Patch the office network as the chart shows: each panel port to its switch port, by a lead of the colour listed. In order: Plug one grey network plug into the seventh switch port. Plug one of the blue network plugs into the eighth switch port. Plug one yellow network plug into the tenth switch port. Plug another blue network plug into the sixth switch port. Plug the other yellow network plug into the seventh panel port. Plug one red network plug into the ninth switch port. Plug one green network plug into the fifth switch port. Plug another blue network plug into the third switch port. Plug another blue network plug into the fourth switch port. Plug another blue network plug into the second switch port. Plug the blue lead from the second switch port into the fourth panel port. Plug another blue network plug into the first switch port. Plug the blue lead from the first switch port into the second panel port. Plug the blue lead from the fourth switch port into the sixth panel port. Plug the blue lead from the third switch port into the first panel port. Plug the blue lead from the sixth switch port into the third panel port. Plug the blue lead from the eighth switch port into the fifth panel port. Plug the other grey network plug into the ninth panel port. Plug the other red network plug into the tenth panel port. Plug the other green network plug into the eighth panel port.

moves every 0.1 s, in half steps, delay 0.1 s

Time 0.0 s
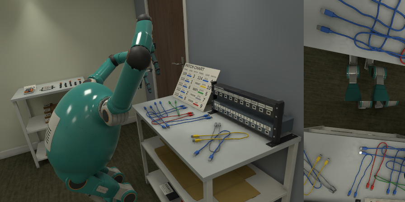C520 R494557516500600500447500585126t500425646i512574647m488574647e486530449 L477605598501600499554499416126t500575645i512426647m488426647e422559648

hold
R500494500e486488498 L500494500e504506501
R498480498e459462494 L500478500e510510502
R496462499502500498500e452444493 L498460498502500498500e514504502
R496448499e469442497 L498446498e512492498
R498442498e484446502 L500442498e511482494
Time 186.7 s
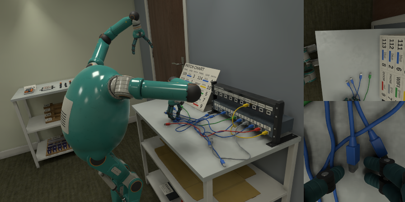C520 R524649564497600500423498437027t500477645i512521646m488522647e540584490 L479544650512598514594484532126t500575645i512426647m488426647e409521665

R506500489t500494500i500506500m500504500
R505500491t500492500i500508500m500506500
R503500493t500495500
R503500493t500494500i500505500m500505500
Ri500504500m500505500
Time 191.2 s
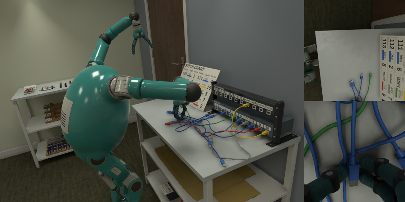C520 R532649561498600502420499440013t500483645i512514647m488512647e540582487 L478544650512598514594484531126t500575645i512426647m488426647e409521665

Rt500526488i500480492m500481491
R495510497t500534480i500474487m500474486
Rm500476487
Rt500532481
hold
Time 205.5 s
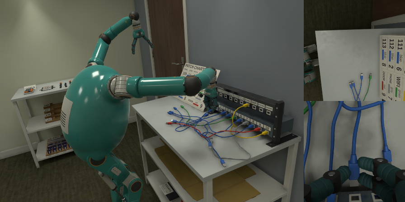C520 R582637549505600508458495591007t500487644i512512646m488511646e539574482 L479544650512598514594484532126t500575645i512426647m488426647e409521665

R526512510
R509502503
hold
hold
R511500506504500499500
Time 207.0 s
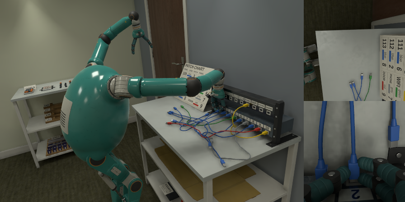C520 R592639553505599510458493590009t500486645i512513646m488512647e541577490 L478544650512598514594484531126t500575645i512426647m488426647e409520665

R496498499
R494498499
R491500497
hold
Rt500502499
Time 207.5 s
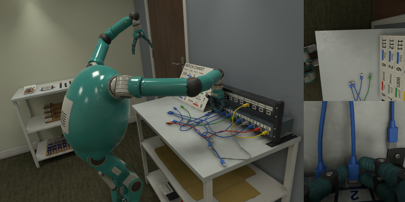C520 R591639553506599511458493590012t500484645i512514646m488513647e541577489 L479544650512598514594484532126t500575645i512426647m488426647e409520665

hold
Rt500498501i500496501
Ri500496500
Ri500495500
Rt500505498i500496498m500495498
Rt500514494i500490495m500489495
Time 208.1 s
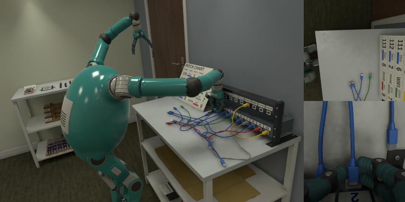C520 R590639553506599511458493590012t500483645i512511647m488513647e541577488 L479544650512598514594484532126t500575645i512426647m488426647e409520665

Rt500516493i500489494m500488495
R506498501t500517492i500488494m500486494
R517498507t500519491i500486493m500484493
R524498509t500522489i500483492m500481492
R522498509t500525487i500480490m500479490
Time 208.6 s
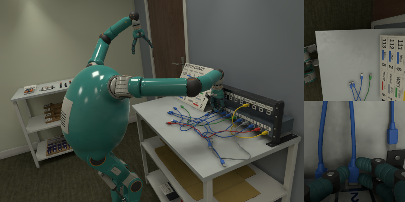C520 R591639553504599510458493590007t500486644i512510645m488511646e541577491 L478544650512598514594484531126t500575645i512426647m488426647e409520665

R511500504t500527484i500478488m500476488
R500500498t500529482i500477487m500475487
R495500497i500477488
R495500497
hold
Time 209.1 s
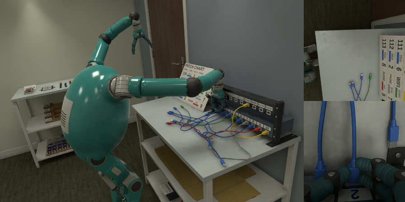C520 R591639553506599511458493590006t500487644i512509645m488511646e541577489 L479544650512598514594484532126t500575645i512426647m488426647e409520665

hold
Rt500526485i500480490m500478489
Rt500514494i500491496m500489495
Rt500499500i500505500m500503499
Rt500493502i500510502m500508501
Rt500492502i500510502m500508501
Rt500493501
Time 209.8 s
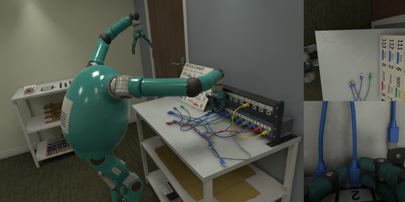C520 R591639553506599511458493590018t500482645i512517647m488517646e541577489 L479544650512598514594484531126t500575645i512426647m488426647e409520665

R500500500t500498500i500503500m500502500
hold
Ri500499500
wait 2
R491476495t500499500i500502500m500502500e501480492
R478454491
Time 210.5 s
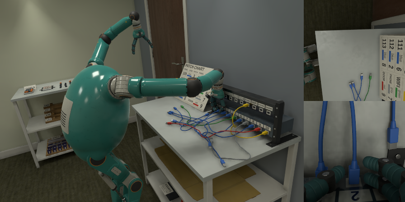C520 R590638553505599510458493590023t500479645i512519647m488519647e541575488 L479544650512598514594484532126t500575645i512426647m488426647e409521665

R464442487498498500500
R453438485496498503500t500499500
R463422495496496503500
R477406511496496503500
R484402529496496503500
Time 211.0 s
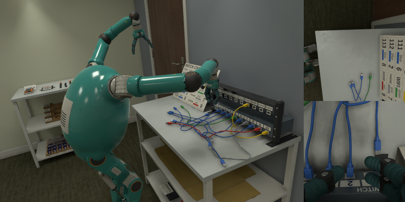C520 R581618552504600509456494590026t500478645i512521647m488521647e540567484 L479544650512598514594484532126t500575645i512426647m488426647e409521665

R486414543496496503500
R487480550494496503500
R487552550494496503500e509518545
R492594538496496503500e506534529
R495600523498496500500e505540517
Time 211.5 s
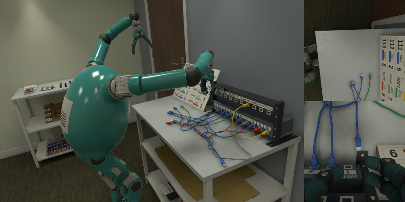C520 R578618563502600505453497588026t500478645i512521647m488521647e542567495 L479544650512598514594484532126t500575645i512426647m488426647e409521665

R496596515498498500500
R496588513498498500500
R497552509
R498520502
R500500500
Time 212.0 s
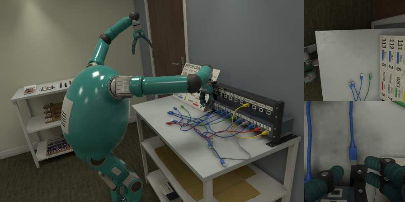C520 R577636566501600503451498587026t500478645i512521647m488521647e542575498 L479544650512598514594484532126t500575645i512426647m488426647e409521665

hold
R500504500
R498524498
R495546495502500498500
R497552494
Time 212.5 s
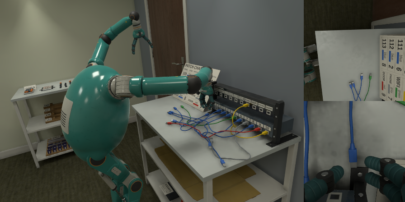C520 R577641566502600503451498587026t500478645i512521647m488521647e542578497 L479544650512598514594484532126t500575645i512426647m488426647e409521665

R499546496502500498500
R500540498
R500534500
R500518500
hold
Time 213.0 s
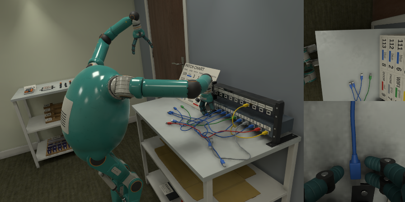C520 R577649565503600504451498587026t500478645i512521647m488521647e542582496 L478544650512598514594484532126t500575645i512426647m488426647e409521665

hold
Rt500503500i500495500m500496500
Rt500504500m500495500
Ri500495500m500495500
Rt500504500i500495500m500495500
Rt500504500i500495500m500495500
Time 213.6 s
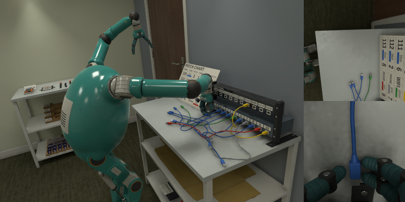C520 R577649565503600504451498587017t500482645i512517647m488516647e542582496 L478544650512598514594484532126t500575645i512426647m488426647e409521665

Rt500504500i500495500m500495500
Rt500504500i500495500m500495500
Rt500499500i500495500m500495500
Rt500505498i500495498m500495498
Rt500518492i500486494m500486494
Rt500530483i500479489m500479488
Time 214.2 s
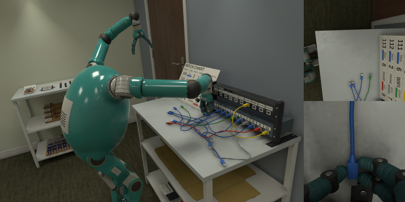C520 R577649565503600504451498587010t500484645i512512646m488510647e542582496 L478544650512598514594484532126t500575645i512426647m488426647e409521665

R498506500t500532481i500477488m500476487
Ri500476488
Rm500475487
Rt500530482
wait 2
R499478494
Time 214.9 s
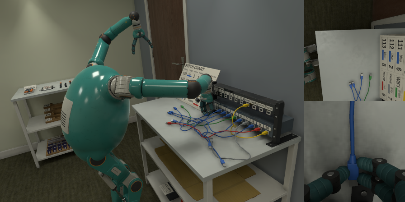C520 R577650565503600504451498587007t500486644i512511646m488510646e542582496 L479544650512598514594484532126t500575645i512426647m488426647e409521665

R502450484500500500500
R506432463502502500500e495456456
R507430438502504500500
R511430424502504500500
R510430418502504500500
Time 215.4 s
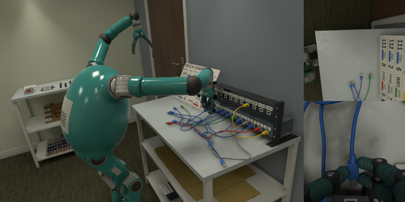C520 R578635555504600506453497588007t500486644i512511646m488510646e540572484 L479544650512598514594484531126t500575645i512426647m488426647e409520665

R512428417504506499500
R514428417504506499500
R516432421502504500500
R521436428502504500500
R540458460
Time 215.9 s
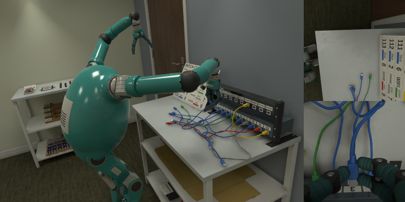C520 R582616533506599509457495590007t500486644i512511646m488510646e533562468 L479544650512598514594484532126t500575645i512426647m488426647e409520665

R558484493
R557502514500500502500
R545510517
R526508510
hold
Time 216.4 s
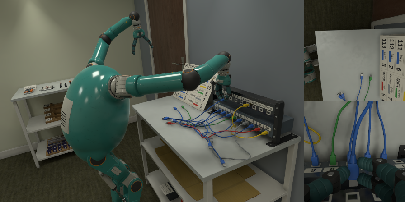C520 R593613532504599509458493590007t500486644i512511646m488510646e537564475 L479544650512598514594484532126t500575645i512426647m488426647e409521665

R500500500500500498500
R500500500
hold
R502500500
R511500504
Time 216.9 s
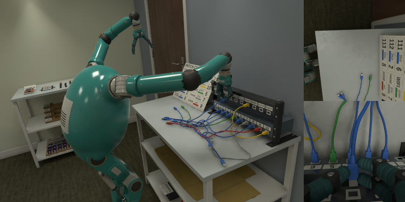C520 R594613532505599509458494590007t500486644i512511646m488510646e537564476 L479544650512598514594484532126t500575645i512426647m488426647e409520665

R519498507502498498500
R519498507
R517498507
R518500509
R520500509e508496525
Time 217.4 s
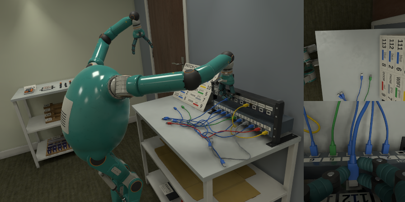C520 R599613534506599510457493590007t500486644i512511646m488510646e539565481 L479544650512598514594484532126t500575645i512426647m488426647e409520665

R520496509t500529483i500475487m500474485
R515498508t500521490i500482492m500481491
R509498503t500506498i500495498m500494498
R500498500t500499500i500501500m500501500
R498498498
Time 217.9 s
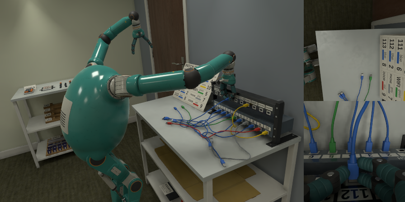C520 R600613534505599509457494590009t500485644i512512646m488511647e539565482 L478544650512598514594484531126t500575645i512426647m488426647e409520665

R496500499
R494500499
R491500497
R493500497t500502499
hold
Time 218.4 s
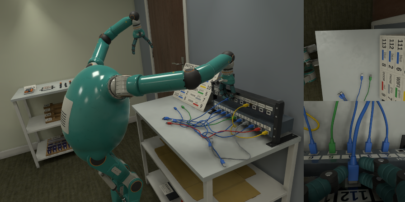C520 R599613534506599510457494590012t500484644i512513646m488512647e538564480 L479544650512598514594484532126t500575645i512426647m488426647e409520665

Rt500502499m500498499
Rt500497501i500496500m500499499
Rm500499500
Ri500496500
Rt500505499i500497499m500495499
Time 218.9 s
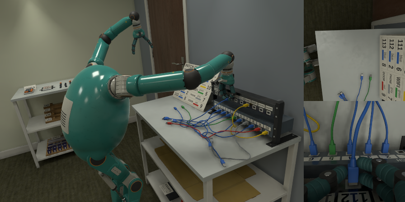C520 R598613534506599510457494590012t500482645i512510647m488512647e538564480 L479544650512598514594484532126t500575645i512426647m488426647e409520665

Rt500517493i500488494m500486494
Rt500527486i500480489m500478489
R504500499t500522489i500483491m500481490
R513498504t500520490i500484492m500482491
R522498509t500521489i500483492m500480491
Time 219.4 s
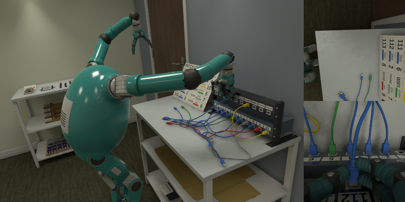C520 R598613534505599510457493590006t500486644i512508645m488510646e539565481 L478544650512598514594484531126t500575645i512426647m488426647e409520665

R524498509t500524487i500480490m500478489
Rt500527484i500478488m500476487
R504500499t500529483i500477488m500475486
R495500497t500528483
R493500497
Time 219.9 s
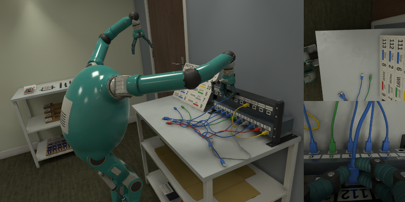C520 R600613534506599510457494590005t500487643i512508645m488510646e539565481 L479544650512598514594484532126t500575645i512426647m488426647e409520665

Rt500526486i500479490m500477488
Rt500521489i500483492m500481490
Rt500524487i500481490m500478489
Rt500525486
Rt500517492i500488494m500485493
Rt500503499i500502499m500499498
Rt500494502i500510501m500508500
Rt500493502i500511501m500508500
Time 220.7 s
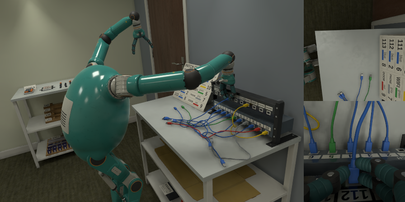C520 R599613534506599510457494590010t500485644i512511645m488513646e539565481 L479544650512598514594484532126t500575645i512426647m488426647e409520665

Rt500493502i500510502m500508501
Rt500497501i500504501m500504501
Rm500501500
hold
R500500500i500499500
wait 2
R489476496500494500500t500499500i500502500m500502500
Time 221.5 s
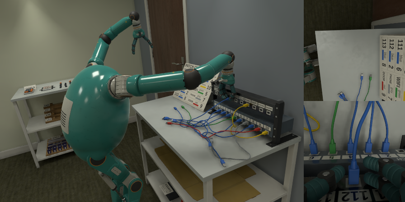C520 R599613534506599510457494590023t500479646i512519647m488519647e539565480 L479544650512598514594484532126t500575645i512426647m488426647e409520665

R472452490500486500500
R446446490498470500500
R420460494498456502500
R405480514498446502500
R396496534498444500500e488488475
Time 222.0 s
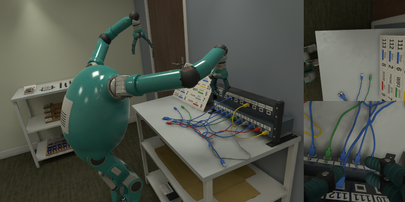C520 R585602533503599510435494576026t500478646i512521647m488521647e535560473 L479544650512598514594484532126t500575645i512426647m488426647e409520665

R393504544496442501500e495492491
R392504549496442503500e500496502
R390504551498442502500e503496508
R390506549498440502500e509504517
R390506549498440500500e515510532
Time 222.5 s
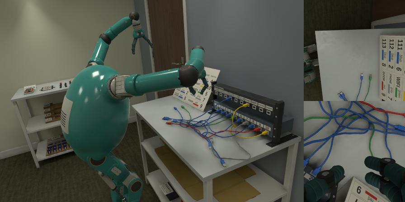C520 R556603546499600508405496531026t500478646i512521647m488521647e534558471 L479544650512598514594484532126t500575645i512426647m488426647e409520665

R386506552498440500500e518510542
R386508552498438500500e520508554
R388516551496436501500
R398540548498432500500
R409568542498430500500
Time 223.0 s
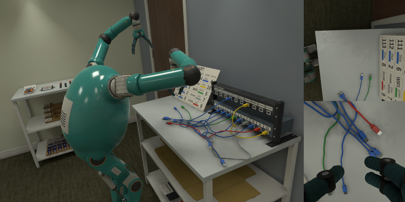C520 R523608561496600503406497467026t500478646i512521647m488521647e540563487 L479544650512598514594484532126t500575645i512426647m488426647e409520665

R434588530500434500500
R455600521500438500500
R466602515500444500500e503556530
R470594513500452498500
R483558509502470498500
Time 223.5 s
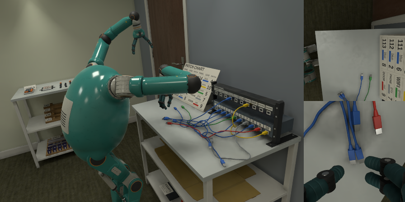C520 R510634567497600499438497422026t500478646i512521647m488521647e542578499 L479544650512598514594484532126t500575645i512426647m488426647e409521665

R494520503
hold
hold
R508508489484504513500
R516518475469504525500
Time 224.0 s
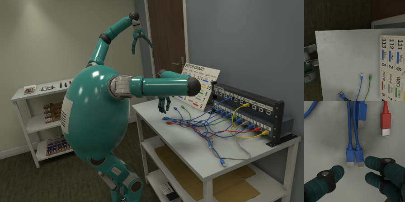C520 R510637566494600496441493420026t500478646i512521647m488521647e542580500 L479544650512598514594484531126t500575645i512426647m488426647e409521665

R520524473464504528500
R518524475467504525500
R513526482476502518500
R506530489487500510500
R503528495494500503500
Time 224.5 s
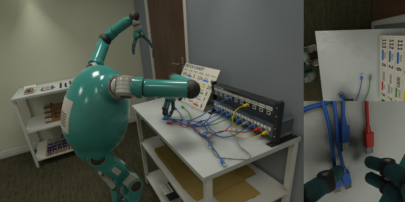C520 R513644560474592472444462427026t500478646i512521647m488521647e541585503 L479544650512598514594484532126t500575645i512426647m488426647e409521665

R502524500
R505514507500500500500
R510506515t500499500
R513502520t500497500
R515500520t500495501
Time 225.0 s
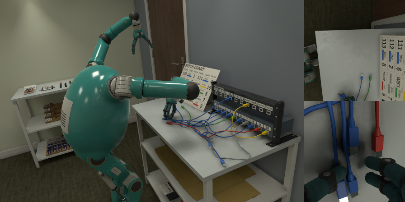C520 R515647562473592471444461427023t500481645i512521647m488521647e541587506 L479544650512598514594484532126t500575645i512426647m488426647e409521665

R510492515t500495501
R505482509t500495501
R501472508505502495500t500496501
R496468513511506490500t500499500
R493472523520510483500t500501500
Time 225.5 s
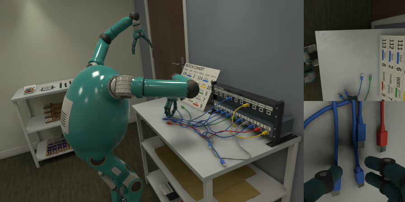C520 R516643565475593474442464427028t500476646i512521647m488521647e541585507 L479544650512598514594484532126t500575645i512426647m488426647e409521665

R491480536527512476500t500502500
R492484542530514473500e503482493
R492484542530514473500
R494490525520510483500
R498496510
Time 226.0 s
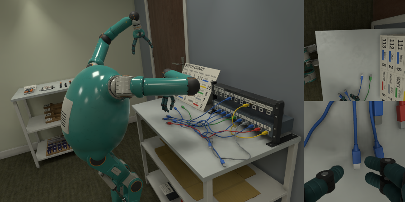C520 R515638575496600499429496429026t500478646i512521647m488521647e542581505 L479544650512598514594484532126t500575645i512426647m488426647e409521665

hold
hold
R501522494500498500500t500501500i500499500
R502542488t500505499i500496499m500497499
R502546488500498500500t500501500i500499500m500499500
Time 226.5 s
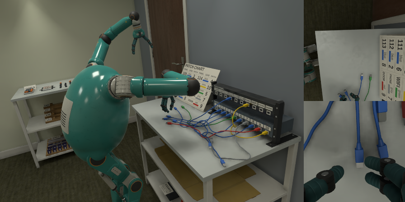C520 R515641575497600500429498430026t500478646i512521647m488521647e542581505 L479544650512598514594484532126t500575645i512426647m488426647e409521665

R501540494m500499500
R499534496t500499500
R500526500
R500516500
hold
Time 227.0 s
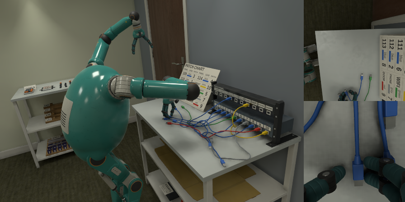C520 R515649574497600501429498429022t500480645i512520647m488520646e541587503 L479544650512598514594484532126t500575645i512426647m488426647e409521665

hold
Rt500504501i500495500m500496500
hold
Ri500495500m500495500
Rt500505500i500495500m500495500
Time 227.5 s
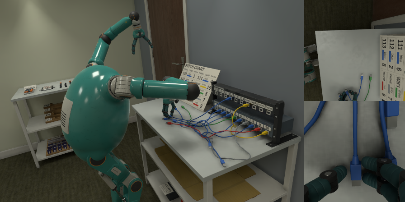C520 R516649574498600501429499429016t500482646i512516647m488516646e541587503 L479544650512598514594484532126t500575645i512426647m488426647e409521665

Rt500506500i500495500m500495500
Ri500495500m500495500
Rt500500499i500499500m500495500
Rt500513494i500490495m500491496
Rt500525487i500481491m500483492
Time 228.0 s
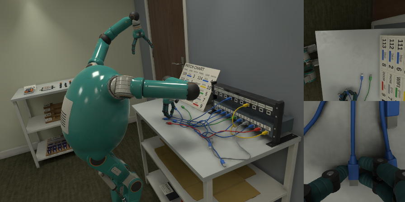C520 R515649574497600501430499429010t500484645i512512647m488511647e541587503 L479544650512598514594484532126t500575645i512426647m488426647e409521665

Rt500534480i500475487m500477487
hold
Ri500475487m500477487
Rt500531481
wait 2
R503476495498508500500
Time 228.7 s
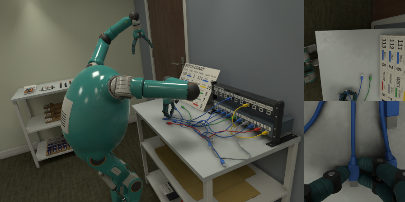C520 R515649574497600501430499429007t500487644i512511646m488511646e541587503 L479544650512598514594484532126t500575645i512426647m488426647e409521665

R513448492500520502500
R531436491502540502500
R545444487500558502500
R554458486500566502500
R560472485500568502500
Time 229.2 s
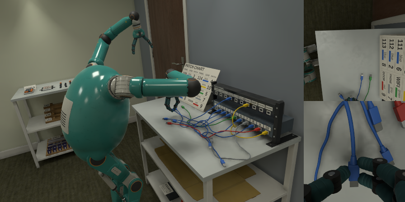C520 R524636571496600503407498463007t500487644i512512646m488511646e542579496 L479544650512598514594484531126t500575645i512426647m488426647e409521665

R566484482500568502500
R568494480502568502500e495484466
R570498479502568500500e495484464
R572498479502566500500
R571500477502566500500
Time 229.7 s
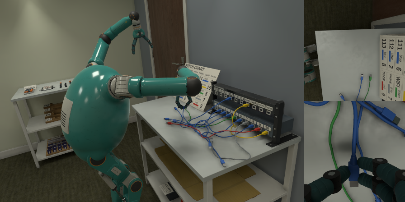C520 R541633566498600506402496520007t500487644i512512646m488511646e541576489 L479544650512598514594484531126t500575645i512426647m488426647e409520665

R569500477502566500500
R569500475502566500500
R569500475502568500500
R575502476502568498500
R580506482502564498500
